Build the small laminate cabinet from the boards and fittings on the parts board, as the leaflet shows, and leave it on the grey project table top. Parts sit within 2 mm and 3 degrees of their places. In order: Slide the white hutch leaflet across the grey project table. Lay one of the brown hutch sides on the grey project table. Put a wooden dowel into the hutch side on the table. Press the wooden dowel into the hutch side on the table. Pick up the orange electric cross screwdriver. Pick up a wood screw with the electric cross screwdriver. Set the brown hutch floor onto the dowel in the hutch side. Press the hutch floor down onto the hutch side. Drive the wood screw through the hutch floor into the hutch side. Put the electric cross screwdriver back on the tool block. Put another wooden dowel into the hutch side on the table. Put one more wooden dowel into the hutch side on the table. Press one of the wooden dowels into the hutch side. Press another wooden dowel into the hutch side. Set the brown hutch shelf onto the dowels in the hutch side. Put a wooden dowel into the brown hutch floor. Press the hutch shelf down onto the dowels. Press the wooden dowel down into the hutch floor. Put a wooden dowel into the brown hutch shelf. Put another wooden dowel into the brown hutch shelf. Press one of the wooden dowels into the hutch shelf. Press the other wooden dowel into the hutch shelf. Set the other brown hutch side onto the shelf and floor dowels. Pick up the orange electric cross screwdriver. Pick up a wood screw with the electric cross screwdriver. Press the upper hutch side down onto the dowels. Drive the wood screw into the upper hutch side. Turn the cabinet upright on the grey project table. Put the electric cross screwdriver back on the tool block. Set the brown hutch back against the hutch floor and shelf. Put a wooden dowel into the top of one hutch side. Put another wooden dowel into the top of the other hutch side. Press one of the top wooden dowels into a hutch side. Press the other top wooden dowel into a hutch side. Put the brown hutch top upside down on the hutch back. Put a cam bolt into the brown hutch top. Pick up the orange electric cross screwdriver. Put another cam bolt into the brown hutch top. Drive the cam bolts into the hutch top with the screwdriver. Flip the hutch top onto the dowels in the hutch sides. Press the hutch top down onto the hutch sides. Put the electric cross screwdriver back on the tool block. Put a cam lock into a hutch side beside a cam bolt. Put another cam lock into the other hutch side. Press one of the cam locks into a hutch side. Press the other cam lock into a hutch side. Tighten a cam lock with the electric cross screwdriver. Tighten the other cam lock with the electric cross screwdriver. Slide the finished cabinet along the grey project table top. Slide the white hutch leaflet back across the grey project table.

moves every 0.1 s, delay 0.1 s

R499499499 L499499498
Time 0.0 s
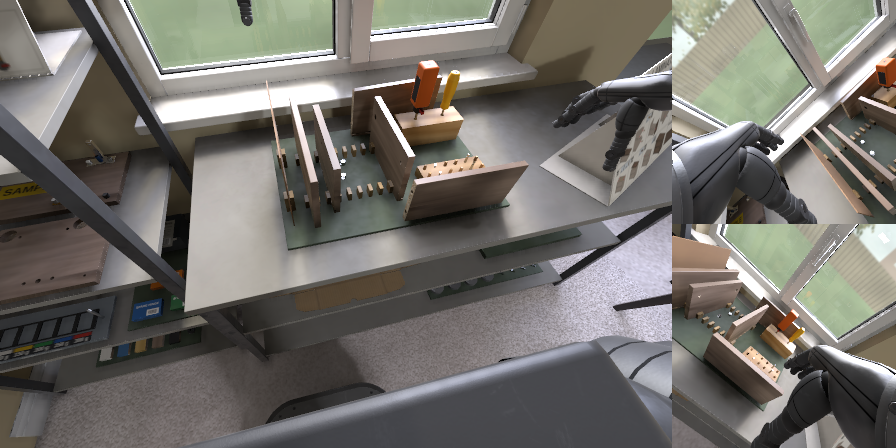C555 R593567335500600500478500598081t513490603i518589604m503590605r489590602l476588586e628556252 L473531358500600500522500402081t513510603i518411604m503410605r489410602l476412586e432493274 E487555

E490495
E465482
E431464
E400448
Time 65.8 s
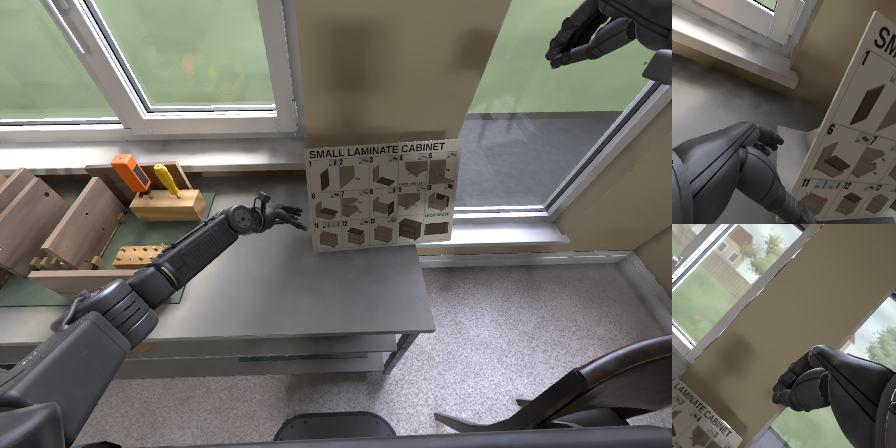C552 R568535341488582556483443580000t512537605i517545605m503541605r489542602l476544592e628549255 L477654374588548503524461411081t512510603i518411604m503410605r489411602l477415587e420601284 E498552

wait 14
L499478499501503501500t500493501i500502500m500503500r500502500l500501501e487489503
L499455499503505502500t500487501i500507501m500508500r500508500l500505503e477480505
L499437499504507503500t500485501i500512501m500512500r500512500l500509504e471474506
L500432498505508503500t500487500i500514500m500512500r500511500l500509504e474473506
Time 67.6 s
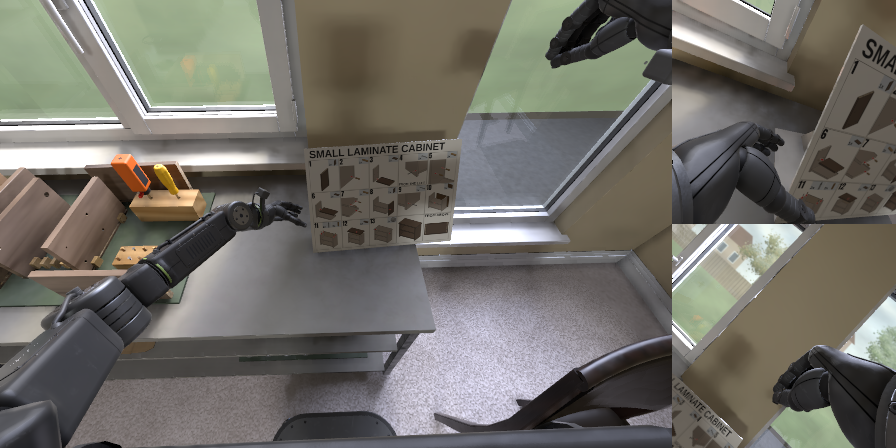C552 R568535341488582556483443580000t512537605i517545605m503541605r489542602l476544592e628549255 L477648375587549502523463410077t513504604i518415605m503414605r489413602l477414587e417598285 E498552

L500431498504509503500t500488500i500512500m500512500r500511500l500508503
L500431499504509503500t500494500i500511500m500512500r500511500l500509502
L500432499504509503500t500496500i500506500m500505500r500506500l500508501
L501435498505509503500t500498500i500504500m500505500r500505500l500506500
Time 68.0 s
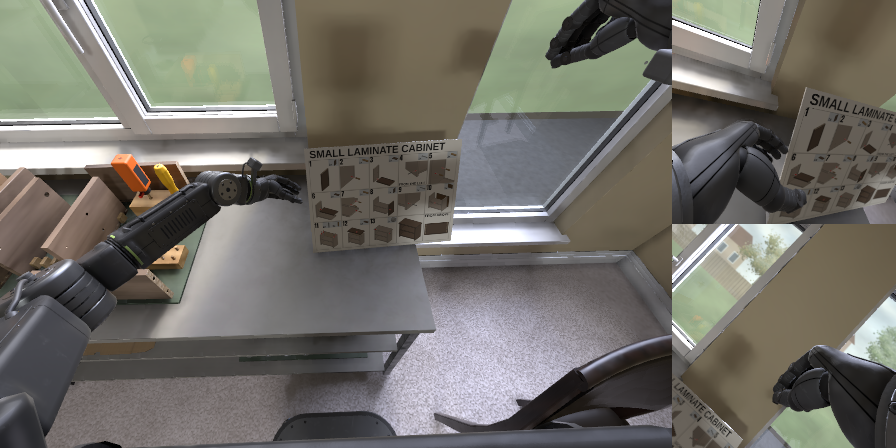C552 R568535341488582556483443580000t512537605i517545605m503541605r489542602l476544592e628549255 L477626374585552497516468407046t513489604i517431605m503430605r489429602l477426592e409589287 E498552

L501443497506510503500t500494500i500501500m500500499l500503500
L502451496507512503500t500499500m500502500
L503463495508514504500t500495500i500503500m500502500
L504472494509516505500t500502500i501500500m500501501
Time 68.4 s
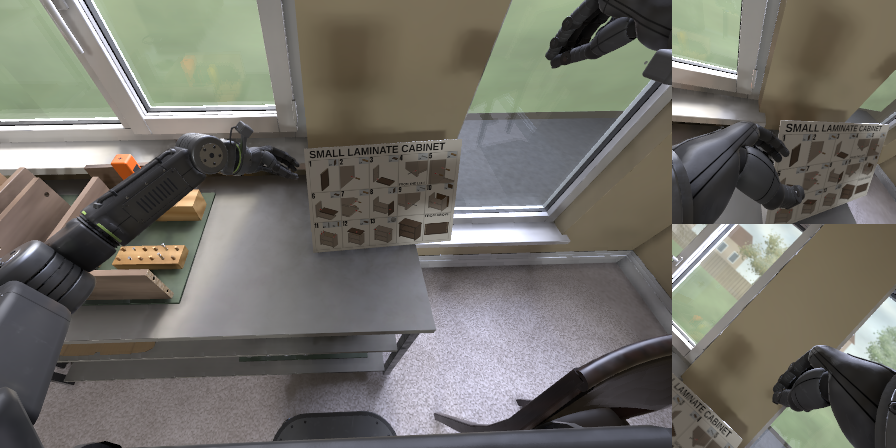C552 R568535341488582556483443580000t512537605i517545605m503541605r489542602l476544592e628549255 L478607374582556491507474404039t513485604i517434605m504433605r489433602l477432592e406582289 E498552

L506483492509517506500i500499500
L507490491510518507500i500499500
L507495489511518507500
L507497489511519507500e504496505
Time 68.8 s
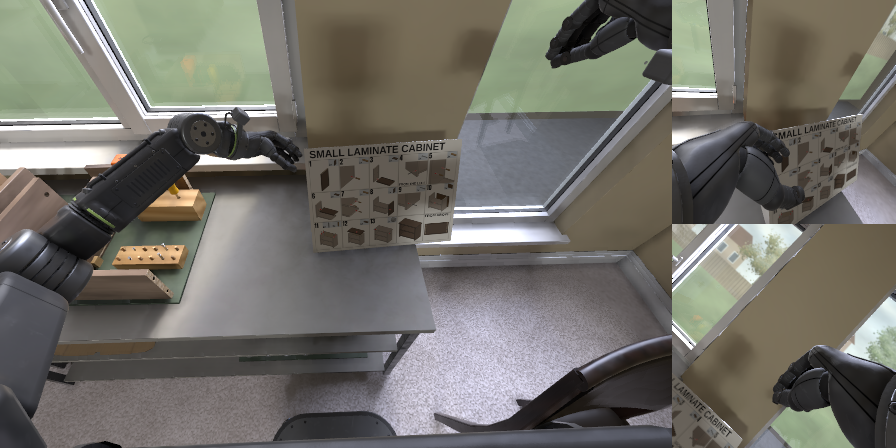C552 R568535341489582556483443580000t512537605i517545605m503541605r489542602l476544592e628549255 L479600372576563482490484402040t513486604i518434605m504434606r489433602l477432592e406579291 E498552

L507498489511519507500
L507498489511519507500
L507499489511519507500
L507498489511519507500
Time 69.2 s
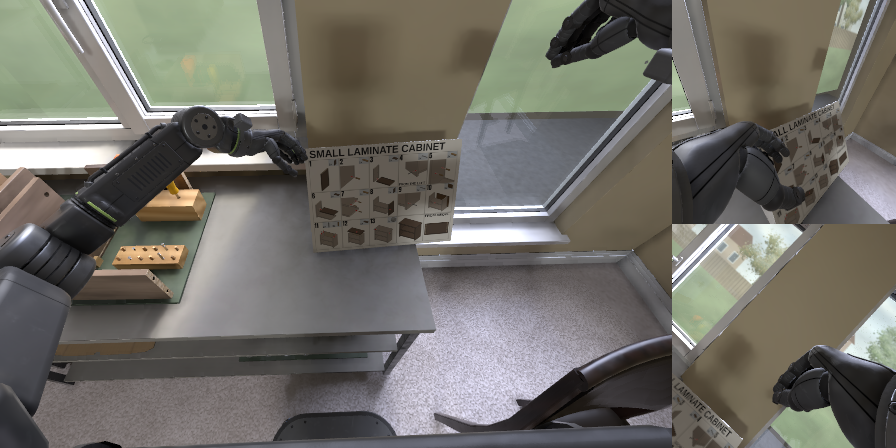C552 R568535341489582556483443580000t512537605i517545605m503541605r489542602l476544592e628549256 L482600368566572476470495405040t513487604i518435605m504434606r489433602l477432592e407578292 E498552

L508498489510519507500
L508498489510519507500
L508498489511519507500
L507499489511519508500
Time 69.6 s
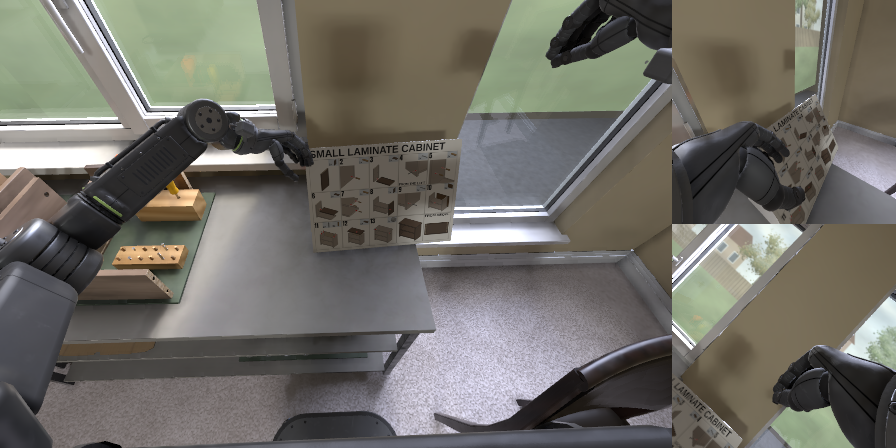C552 R568535341489582556483443580000t512537605i517545605m503541605r489542602l476544592e628549256 L484600365554580472450503414040t513487604i518435605m504434606r489433602l477432592e409578294 E498552

L507499488511519508500
L508499488511519507500
L508498488511519507500
L507498488511519507500
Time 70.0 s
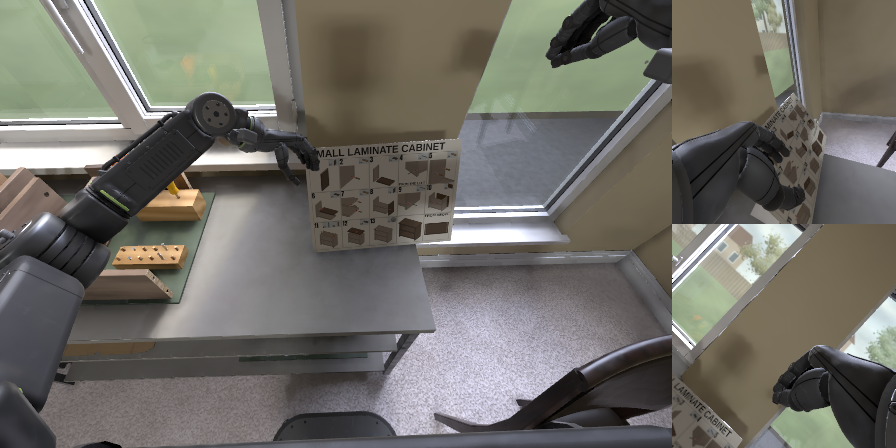C552 R568535341489582556483443580000t512537605i517545605m503541605r489542602l476544592e628549255 L486600361540587473432508427040t513487604i518435605m504434606r489433602l477432592e411577296 E498552

L507498488511519507500
L507498488511519507500
L507499488511519507500
L507499488510519508500
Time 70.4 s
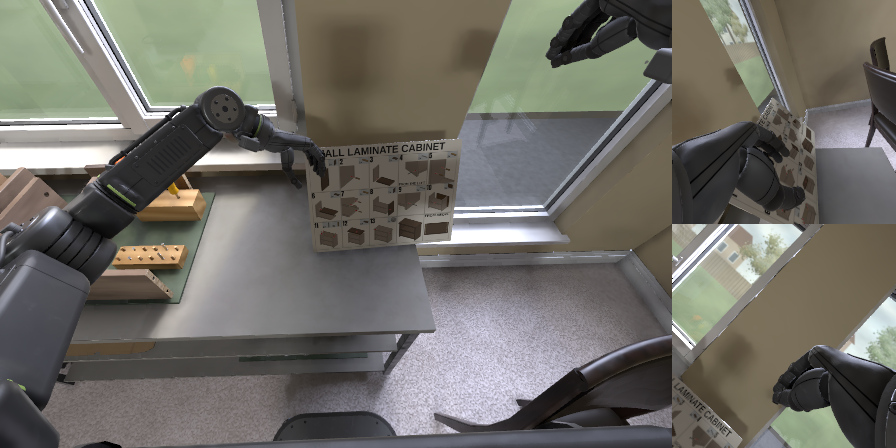C552 R568535341489582556483443580000t512537605i517545605m503541605r489542602l476544592e628549255 L488600358527593477417510445040t513487604i518435605m504434606r489433602l477432592e414576297 E498552

L507503488510519508500
L507508489510519507500e507495505
L505518490510518507500e506501502
L504528492510517506500e507506501
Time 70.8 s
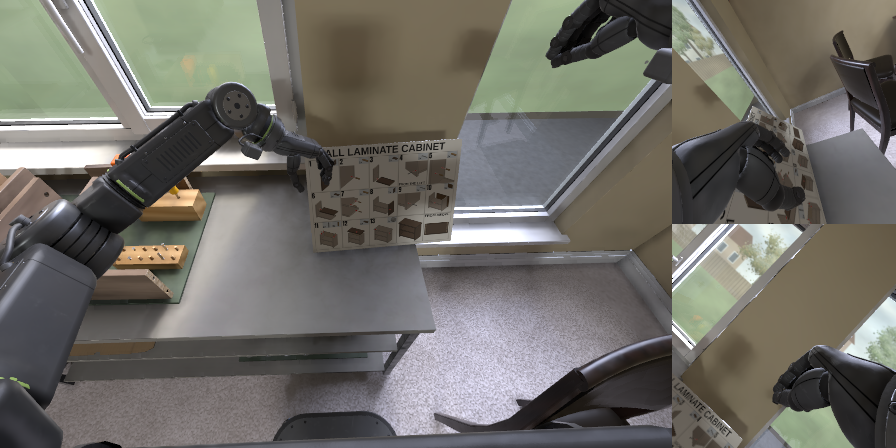C552 R568535341488582556483443580000t512537605i517545605m503541605r489542602l476544592e628549255 L490601354514598484406508466040t513487604i518435605m504434606r489433602l477432592e416575299 E498552

L502542494509516506500
L502551495509515505500
L501553497508513505500
L500549497507511504500
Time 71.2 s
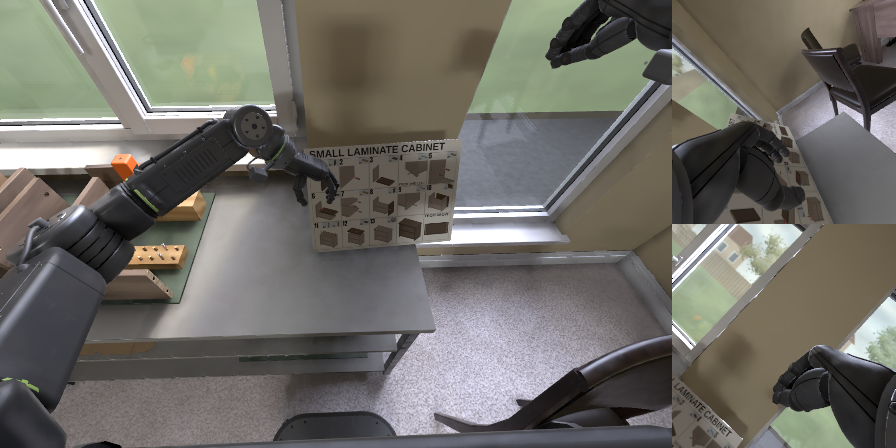C552 R568535341489582556483443580000t512537605i517545605m503541605r489542602l476544592e628549255 L492613353505600493401504485040t513487604i518435605m504434606r489433602l477432592e418578299 E498552

L499539498505508503500
L499527498504506502500
L499516498
L499508498
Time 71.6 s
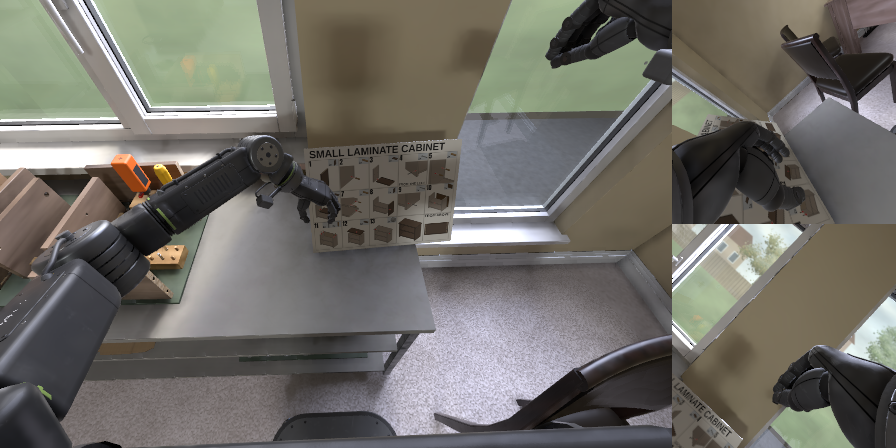C552 R568535340488582556483443580000t512537605i517545605m503541605r489542602l476544592e628549255 L492627353501600499400501496040t513487604i518435605m504434606r489433602l477432592e421584297 E498552

hold
L499501499
hold
hold
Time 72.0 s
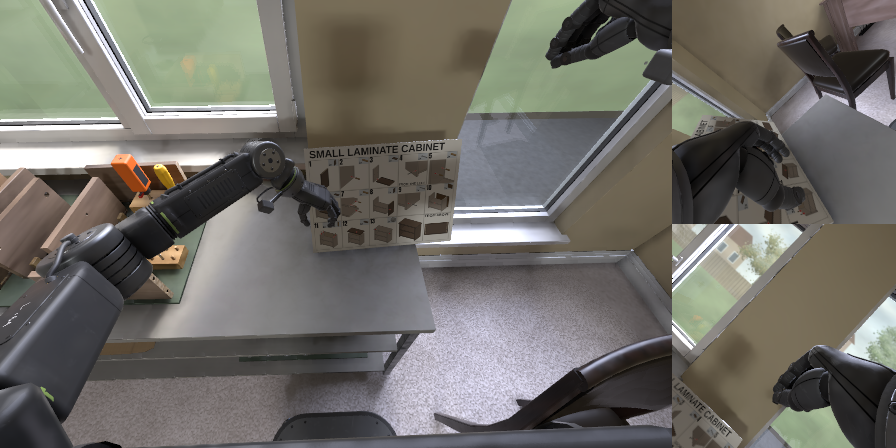C552 R568535341488582556483443580000t512537605i517545605m503541605r489542602l476544592e628549255 L491630353500600500400500497040t513487604i518435605m504434606r489433602l477432592e421584297 E498552

hold
B500501500
B501506500
B501512500
L497499499500500500500 B502519500
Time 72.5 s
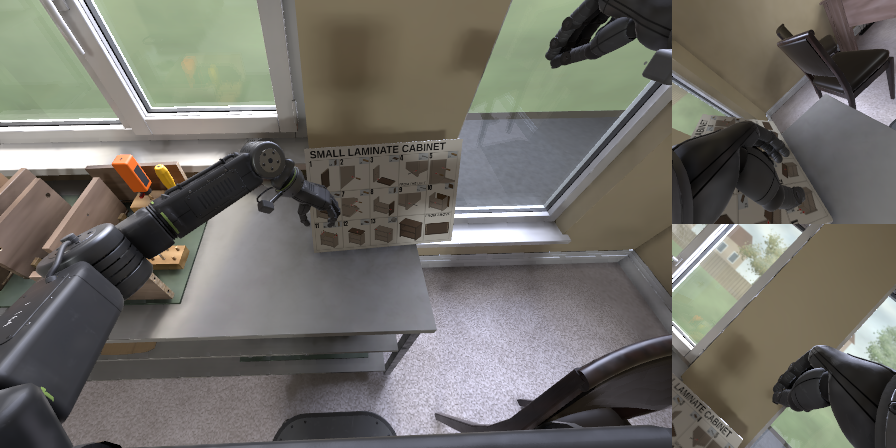C552 R568536341488582556484443580000t512537605i517545605m503541605r489542602l476544592e628549256 L491630353500600500400500497040t513487604i518435605m504434606r489433602l477432592e421584297 E498552

B502526500
B503533500
L498500499 B504539500
B505544500
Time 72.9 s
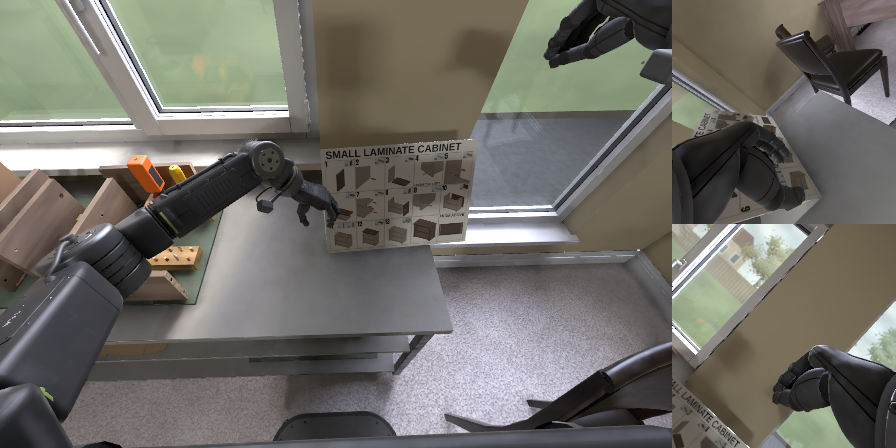C552 R567535341488582556483443580000t512537605i517545605m503541605r489542602l476544592e630549256 L491630353500600500400500497040t513487604i518435605m504434606r489433602l477432592e423584297 E498552

B505549500
B505554500
B506559500
B506564500
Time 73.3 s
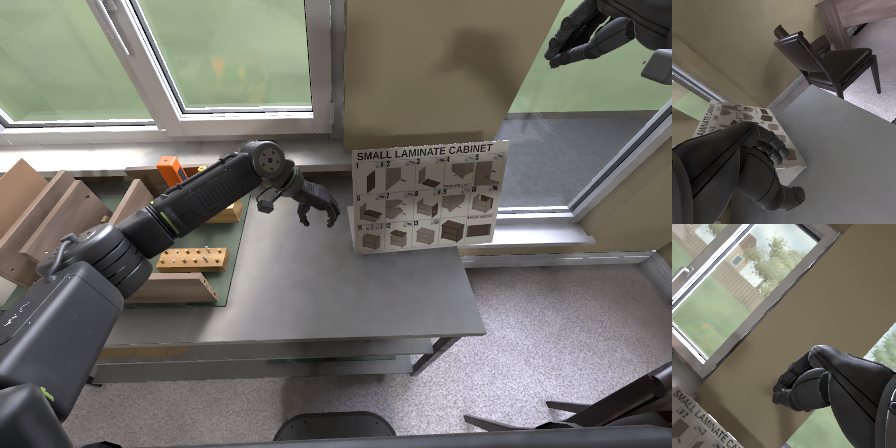C552 R567536341488582556483443580000t512537605i517545605m503541605r489542602l476544592e631549256 L491630353500600500400500497040t513487604i518435605m504434606r489433602l477432592e424584297 E498552

B506567500
B507570500
B507572500
B507574500
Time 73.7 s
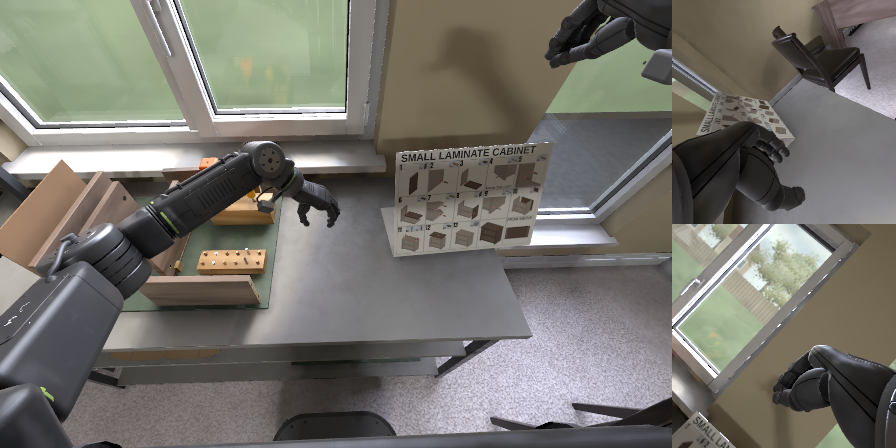C552 R568535341488582556483443580000t512537605i517545605m503541605r489542602l476544592e632549256 L491630353500600500400500497040t513487604i518435605m504434606r489433602l477432592e425584297 E498552

B507575500
B508575500
B508575500
B508575500
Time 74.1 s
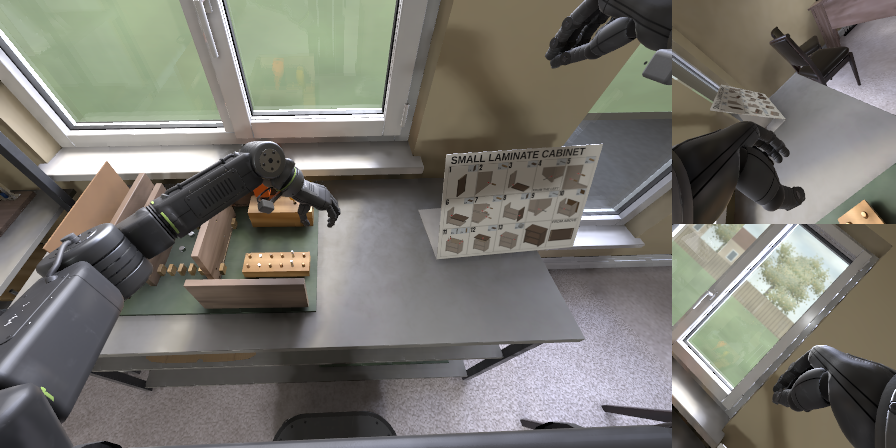C552 R568535341488582556483443580000t512537605i517545605m503541605r489542602l476544592e632549255 L491630353500600500400500497040t513487604i518435605m504434606r489433602l477432592e425584297 E498552

B507574500
B507572500
B507569500
B507566500
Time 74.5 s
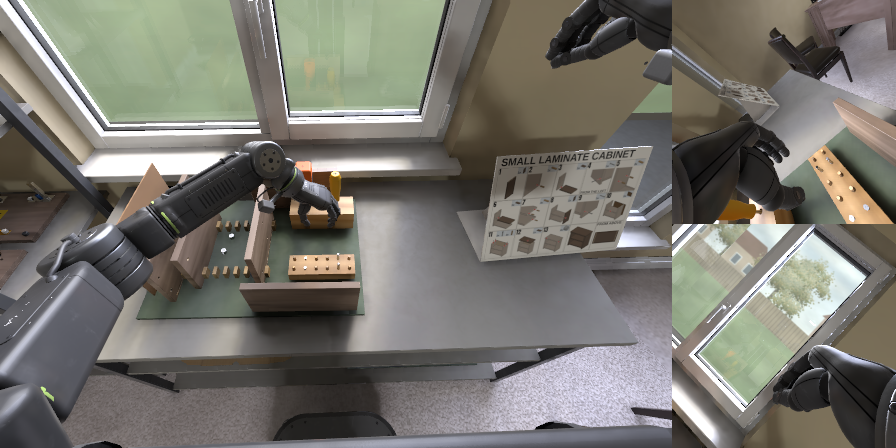C552 R568535340489582556483443580000t512537605i517545605m503541605r489542602l476544592e632549255 L492630353500600500400500497040t513487604i518435605m504434606r489433602l477432592e425584297 E498552

B506563500
B506559500
B505554500
B505549500
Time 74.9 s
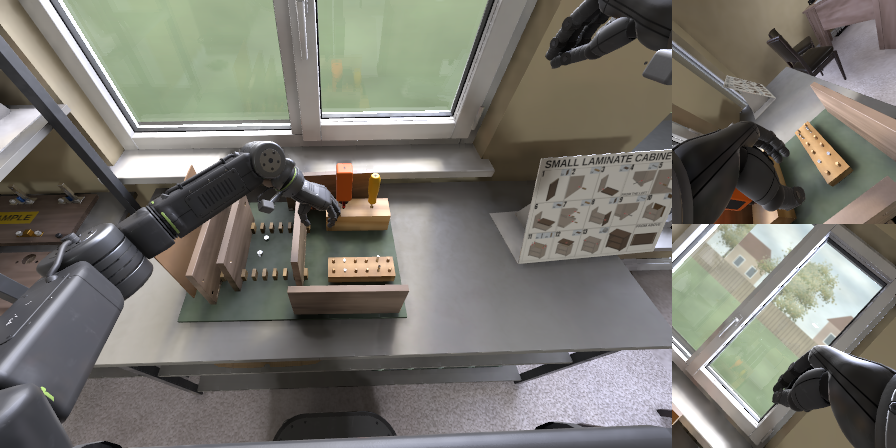C552 R568535340489582556483443580000t512537605i517545605m503541605r489542602l476544592e632549255 L492630353500600500400500497040t513487604i518435605m504434606r489433602l477432592e425584297 E498552

B504544500
B504538500
B503532500
B502525500
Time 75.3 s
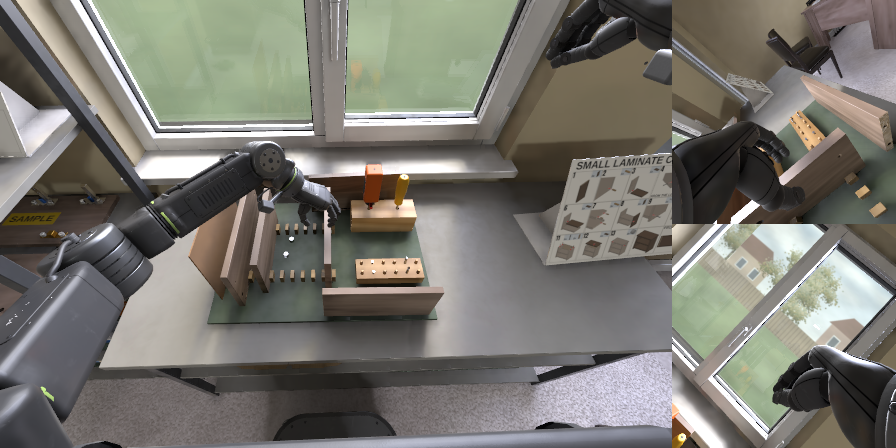C552 R568535340489582556483443580000t512537605i517545605m503541605r489542602l476544592e631549255 L492630353500600500400500497040t513487604i518435605m504434606r489433602l477432592e424584297 E498552

B502518499
B501512500
hold
hold
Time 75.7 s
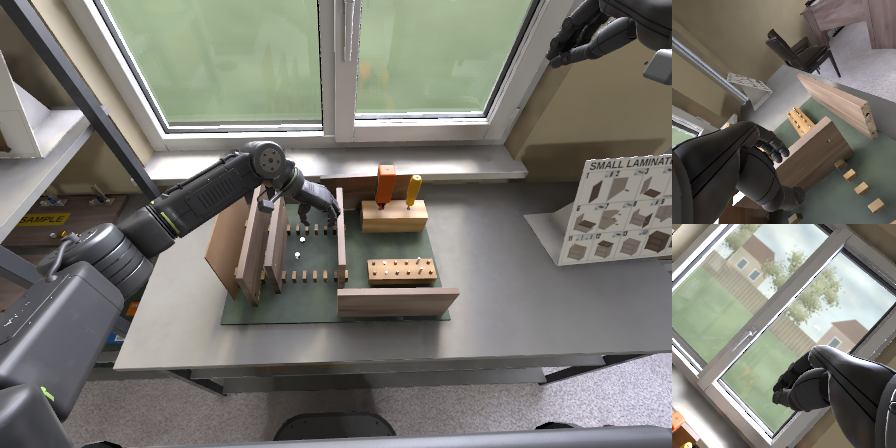C552 R568535340489582556483443580000t512537605i517545605m503541605r489542602l476544592e629549255 L492630353500600500400500497040t513487604i518435605m504434606r489433602l477432592e422584297 E498552

hold
hold
hold
hold
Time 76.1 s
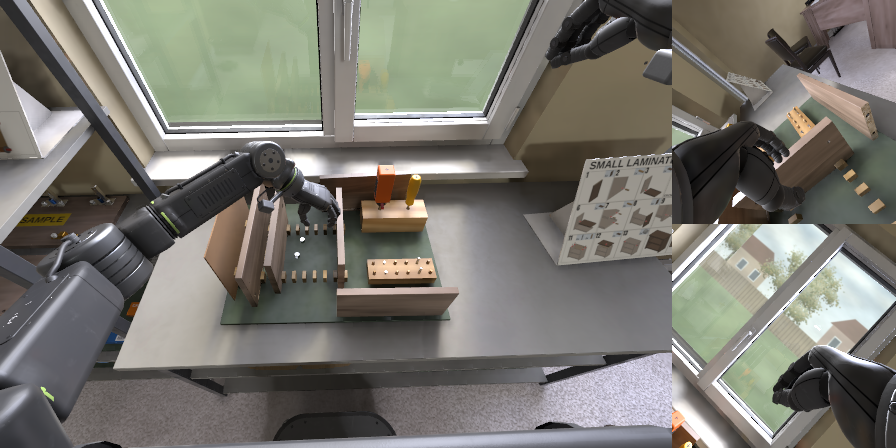C552 R568535341488582556483443580000t512537605i517545605m503541605r489542602l476544592e628549255 L491630353500600500400500497040t513487604i518435605m504434606r489433602l477432592e421584297 E498552

hold
hold
L512500507
L523501515
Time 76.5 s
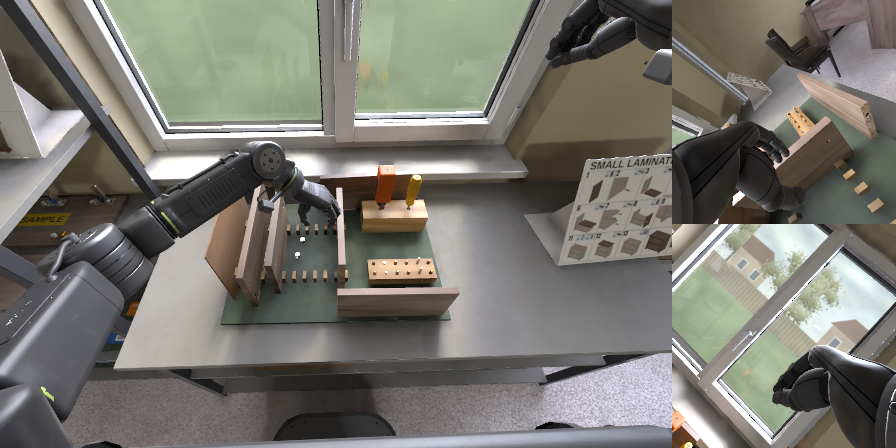C552 R568535341488582556483443580000t512537605i517545605m503541605r489542602l476544592e628549255 L492630353500600500400500497040t513487604i518435605m504434606r489433602l477432592e422584297 E498552

L530501520
L529501519501501500500
L522500515
L515500510
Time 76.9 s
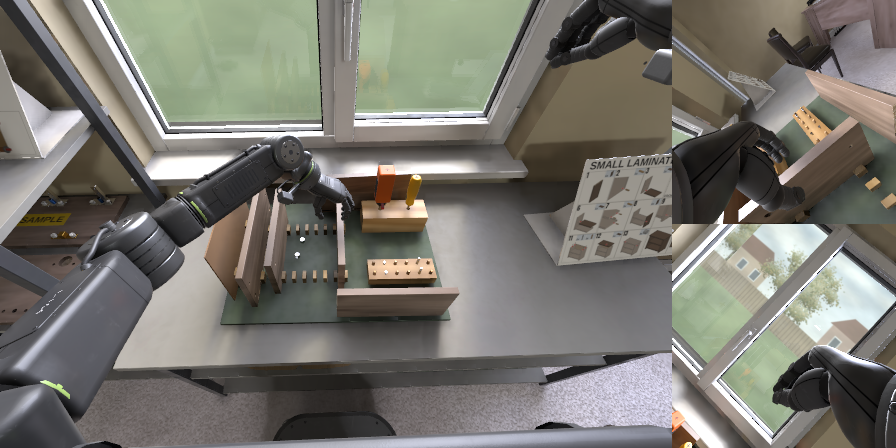C552 R568535341489582556483443580000t512537605i517545605m503541605r489542602l476544592e628549255 L501631359500600499400500498040t513487604i518435605m504434606r489433602l477432592e432583301 E498552

L508499505
L504499502
hold
hold
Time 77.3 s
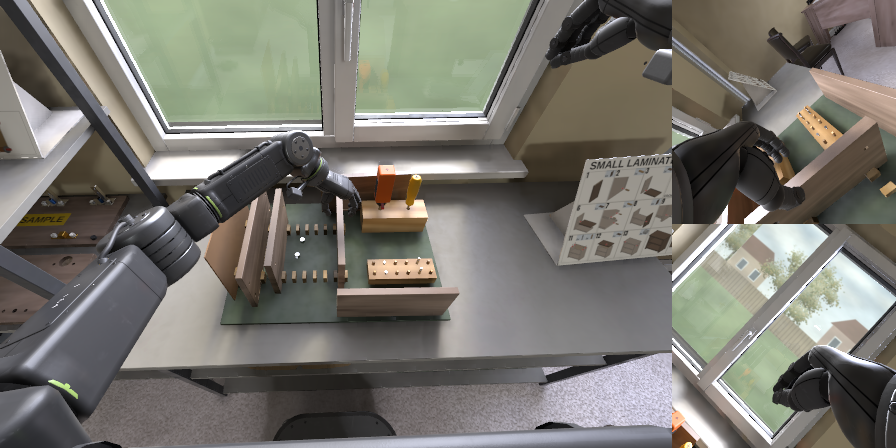C552 R568535340489582556483443580000t512537605i517545605m503541605r489542602l476544592e628549255 L504631361500600500400500498040t513487604i518435605m504434606r489433602l477432592e438582303 E498552

hold
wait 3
L500510498
L501520498
L501529498
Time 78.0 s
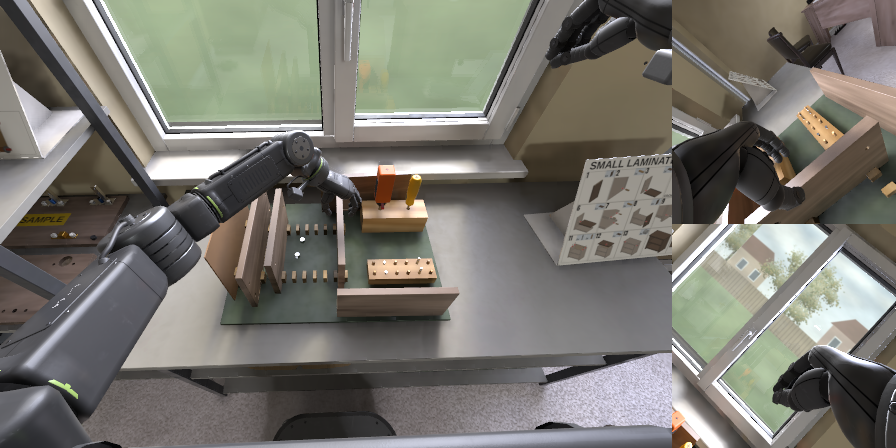C552 R568535340488582556483443580000t512537605i517545605m503541605r489542602l476544592e628549255 L504631361500600500400500498040t513487604i518435605m504434606r489433602l477432592e438582303 E498552

L500530499
L500531499
L499530498
L499528498
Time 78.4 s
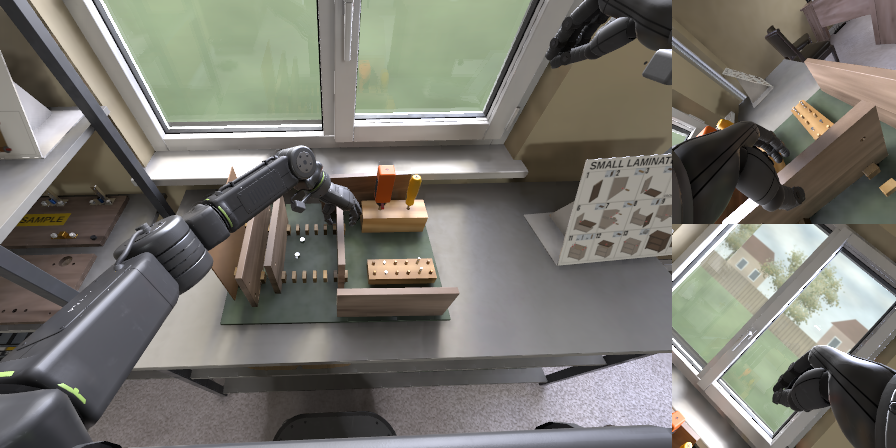C552 R568535340489582556483443580000t512537605i517545605m503541605r489542602l476544592e628549255 L505641361500600500400500498040t513487604i518435605m504434606r489433602l477432592e442586302 E498552

L499524498
L499517499
L499512499
L499507499
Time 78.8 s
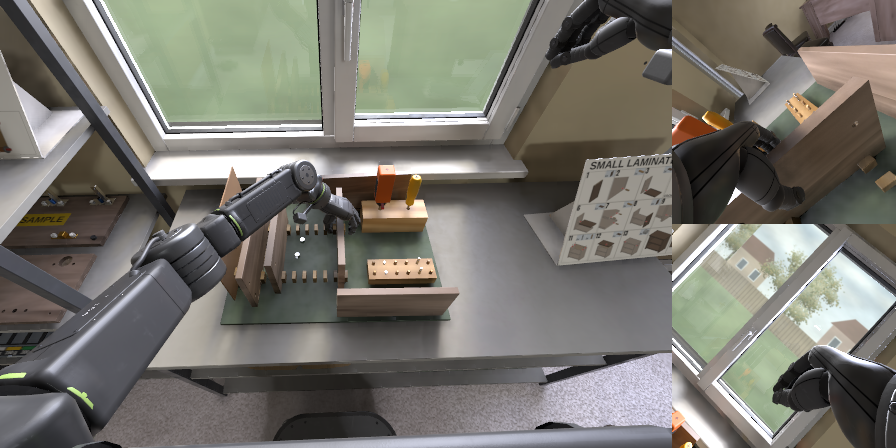C552 R568535340489582556483443580000t512537605i517545605m503541605r489542602l476544592e628549255 L505650361500600500400500498040t513487604i518435605m504434606r489433602l477432592e447588301 E498552

hold
hold
hold
Lt500497500i500503500m500503500r500503500l500502500
Lt500495500i500505500m500506500r500505500l500505500
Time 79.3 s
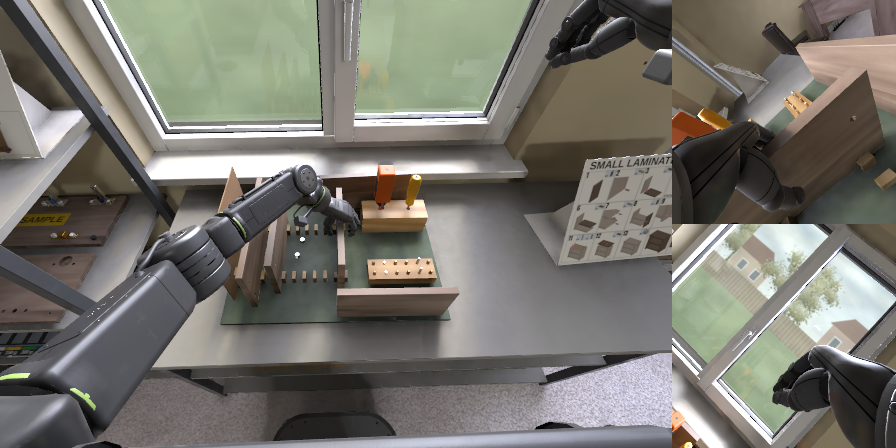C552 R568535340488582556483443580000t512537605i517545605m503541605r489542602l476544592e628549255 L505652361500600500400500498040t513487604i518435605m504434606r489434602l477432592e448589300 E498552

Lt500495500i500505500r500505500
Lt500496500i500505500m500506500r500506500l500505500
Lt500496500i500505500m500506500r500506500l500505500
Lt500496500i500505500m500506500r500506500l500505500
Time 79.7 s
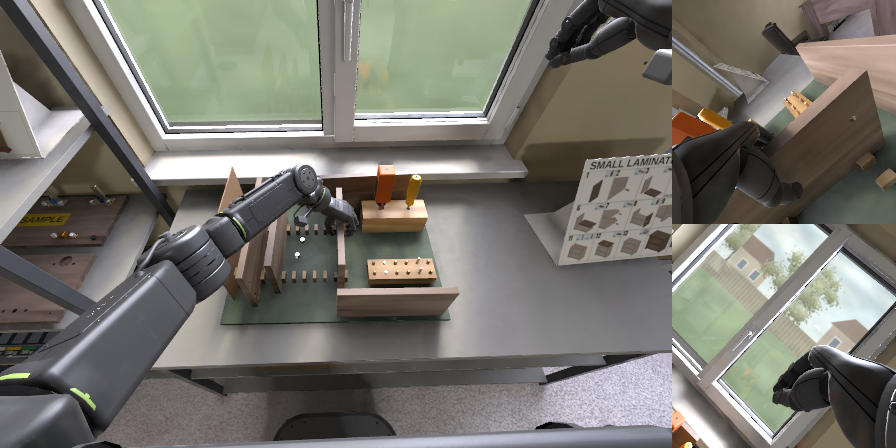C552 R568535340488582556483443580000t512537605i517545605m503541605r489542602l476544592e628549255 L505652361500600500400500498028t513482605i518441605m504441606r489440602l477438592e448589300 E498552

Lt500496500i500505500m500506500r500506500l500505500
Lt500496500i500505500m500506500r500506500l500505500
Lt500495500i500505500m500506500r500506500l500505500
Lt500495500i500505500m500506499r500506500l500506500
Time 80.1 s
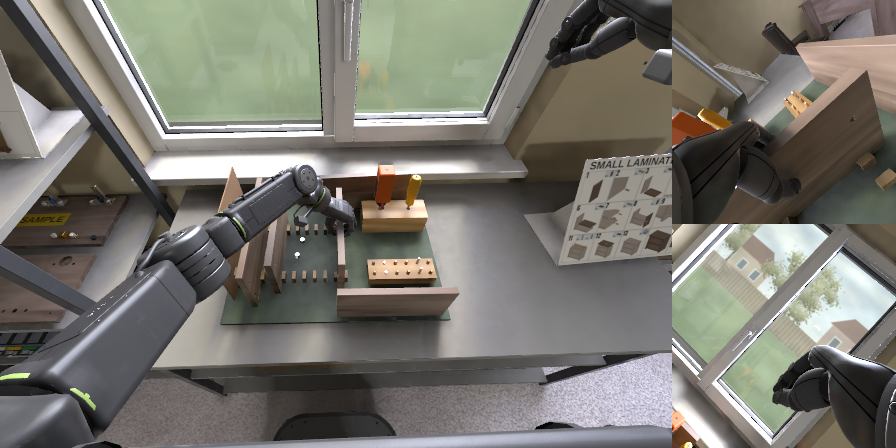C552 R568535340488582556483443580000t512537605i517545605m503541605r489542602l476544592e628549255 L505652361500600500400500498016t513477605i518447605m504449606r489448603l476445592e448589300 E498552

Lt499500500i500505500m500501499r500506500l500506500
Li500506500r500501499l501506500
Lt501487496i500505498m500504498r501503499l501506500
Lt504465485i499514493m500510496r501505498
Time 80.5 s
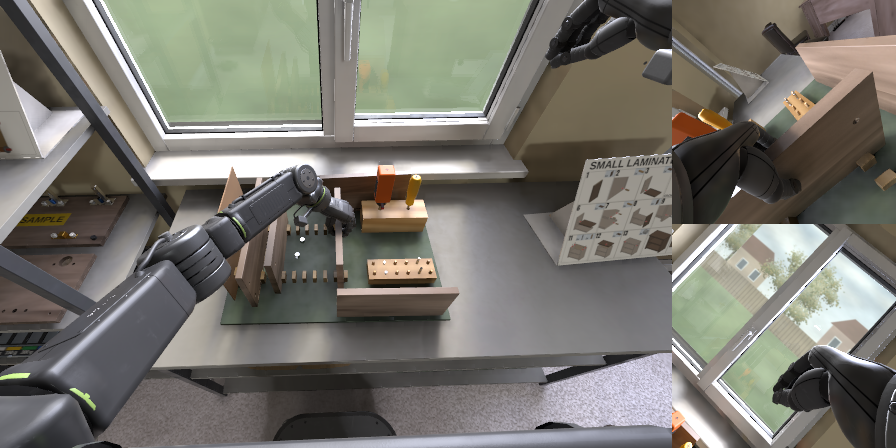C552 R568535340488582556483443580000t512537605i517545605m503541605r489542602l476544592e628549256 L505652361500600500400500498014t512478605i518452606m504451605r489452603l477452592e448589300 E498552

Lt508452469i498523486m501514493r501506497l501503499
Lt509449462i498526484m501515492r501508497l501505498
hold
L499499498m498516492r501507497
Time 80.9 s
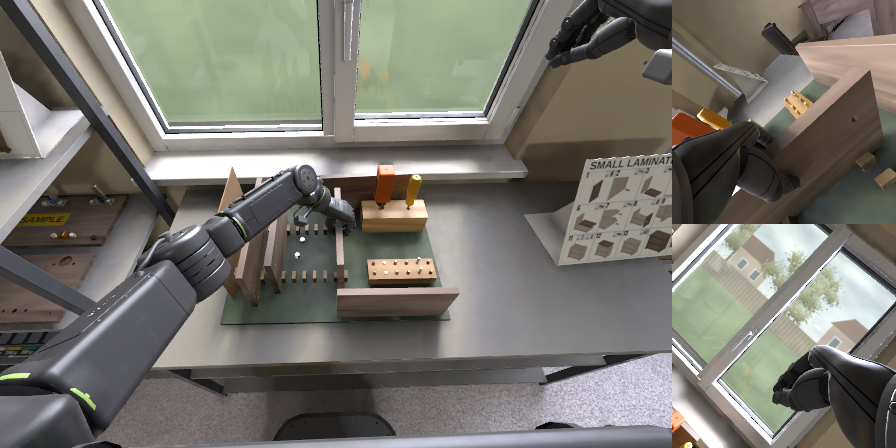C552 R568535340488582556483443580000t512537605i517545605m503541605r489542602l476544592e628549255 L505652361500600500400500499009t513475604i518453605m505453605r490453602l477454592e448589300 E498552

Li498526484r501508497
Ll502505499
hold
hold
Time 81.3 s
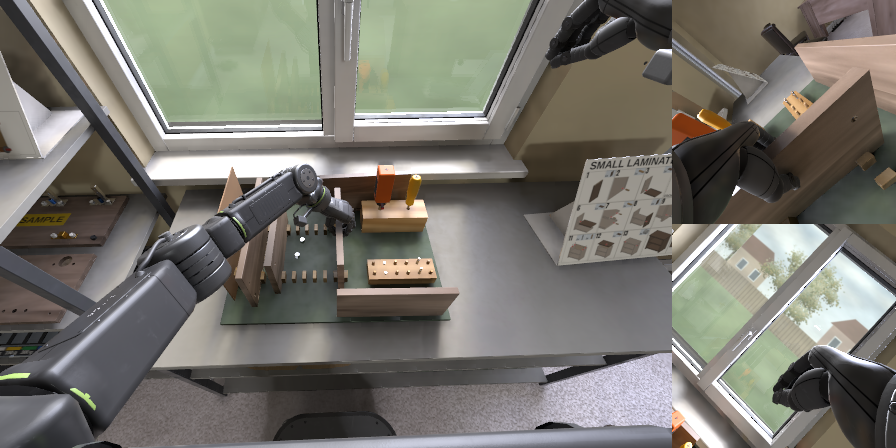C552 R568535340488582556483443580000t512537605i517545605m503541605r489542602l476544592e628549255 L505652361500600500400500499009t513475604i518453605m505453605r490453603l477454592e448589300 E498552

Lm499516491r500493500l498492500
Lr500489500l499491499
Lt508451463i498527484r501488499l501490498
Lt509453464i498528483m501518490r500496500l499496500
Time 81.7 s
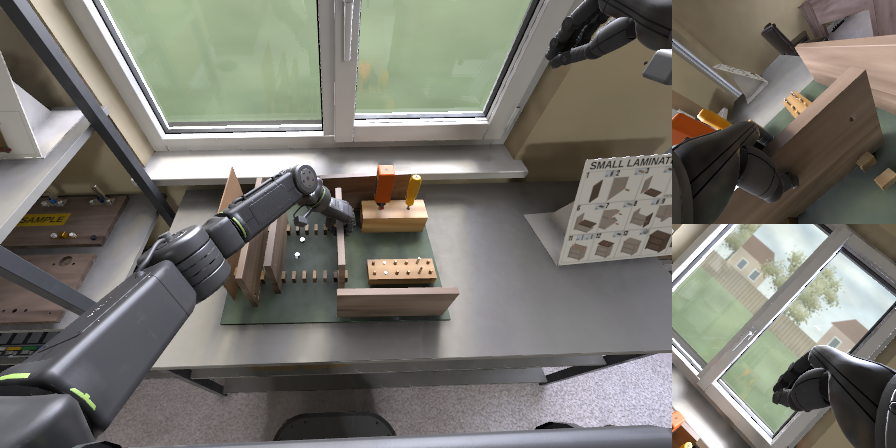C552 R568535340488582556483443580000t512537605i517545605m503541605r489542602l476544592e628549255 L505652361500600500400500499009t513473604i518451605m503451606r490445603l476447592e448589300 E498552

Lt509453464r500504500l499502501
Li498529483r500506501l498504501
hold
hold
